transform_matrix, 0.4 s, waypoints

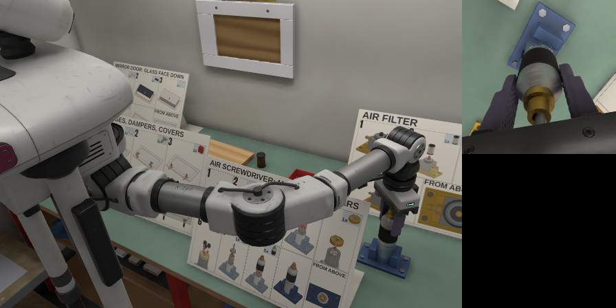R 671 -474 953, 0 0 -100, 63 77 0, 44. Base. Camera -69 -676 1638, 61 58 -55, 65 -76 -9
matrix: -0.775 0.633 -0.001 0.671 0.633 0.775 0.001 -0.474 0.002 0.000 -1.000 0.953; gripper: 0.044
base: 0.000 0.000 0.000

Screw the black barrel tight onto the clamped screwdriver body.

matrix: -0.064 0.998 0.000 0.672 0.998 0.064 0.001 -0.474 0.001 0.000 -1.000 0.953; gripper: 0.034
